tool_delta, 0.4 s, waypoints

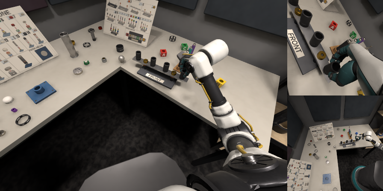R 229 437 469, 0 100 2, -3 -2 100, 23, tips 15 26 124, 26 63 125, 6 64 124, -10 43 56, -22 42 51. Base. Head -18 48. Camera 542, 3 81 58, 100 -3 0

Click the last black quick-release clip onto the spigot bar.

R501499496501499500486t502520494i497491497m499491496r501499500l500500500 B499500500 E503500
